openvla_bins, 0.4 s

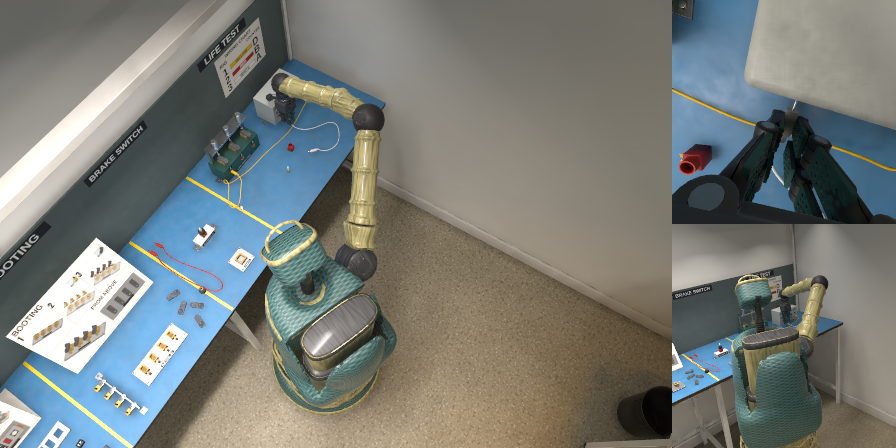R -221 -483 2215, 2 43 90, 53 -77 36, 11. Base. Camera 1847, -1 -43 -90

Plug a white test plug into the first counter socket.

123 127 130 128 128 128 0 128 128 128
